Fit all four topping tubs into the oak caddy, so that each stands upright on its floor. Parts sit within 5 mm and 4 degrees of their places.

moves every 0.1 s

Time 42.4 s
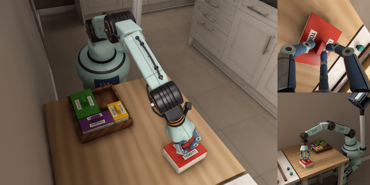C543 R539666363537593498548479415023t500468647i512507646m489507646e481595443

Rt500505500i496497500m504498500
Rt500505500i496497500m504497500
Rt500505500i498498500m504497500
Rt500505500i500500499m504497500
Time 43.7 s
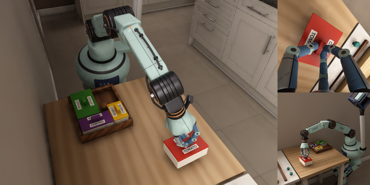C543 R538659364536593496544479412007t500477646i506503646m495502646e480589446

R476452522501520500500
R469460529501521501500
R463468534501523501500
R460476537501523500500
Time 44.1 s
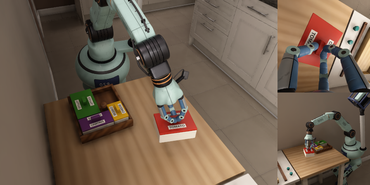C543 R525639375533593485511480403007t500478646i506503646m495502646e470566463

R457484540502522500500
R456489540502522501500
R456493540502523501500
R456495541502523500500
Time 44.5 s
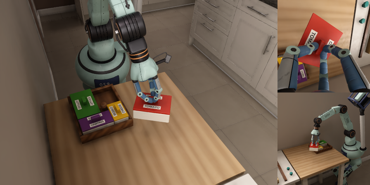C543 R509634390528593477482481403007t500478646i506503646m495502646e459551485

R456497541502522500500
R456498540502523501500
R456499540502523501500
R456499540502523500500
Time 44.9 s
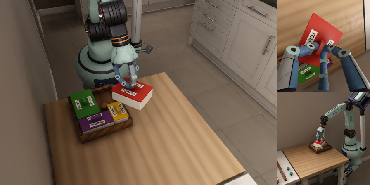C543 R487634410518593469446483417007t500478646i506503646m495502646e451544506

R456499540502522500500
R456500540502522500500
R456502540502523500500
R459507537501523500500
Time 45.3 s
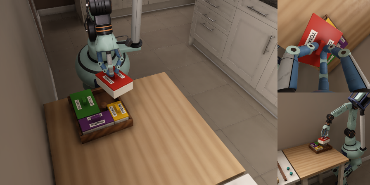C543 R468634427509594466422486439007t500478646i506503646m495502646e447544528

R471522526501520501500
R483535515502515501500
R492534506502509500500
R497524502500504500500
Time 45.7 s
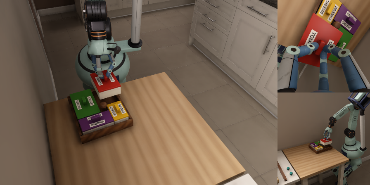C543 R459646435501594466410487459007t500478646i506503646m495502646e448544531

R500513501
hold
hold
hold
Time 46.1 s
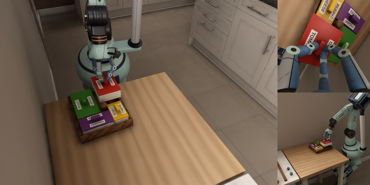C543 R459650436501594466410486460007t500478646i506503646m495502646e448544529

R499500499501500500500
R498502497
R498503496
R498503496500500499500
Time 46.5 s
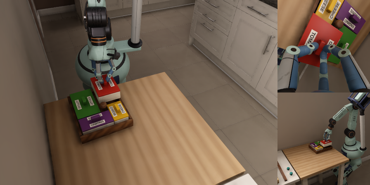C543 R458651435501594467410486460007t500478646i506503646m495502646e448544527

R498503497500499498500
R498503497501499499500
R498504498
R499505499
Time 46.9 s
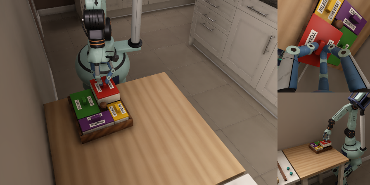C543 R458653433502595468410488459007t500478646i506503646m495502646e450543524

R500505500
R500505500
R500505500
R500505499
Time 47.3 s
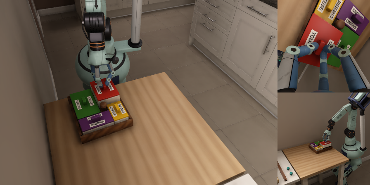C543 R457655433502595468410488459007t500478646i506503646m495502646e450543522

R500505499
R499505500
R499505500
R500504499
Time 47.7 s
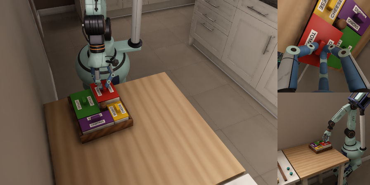C543 R457657433502595468410488459007t500478646i506503646m495502646e450543520

R500504499
R500505500
R500505501
R500505501
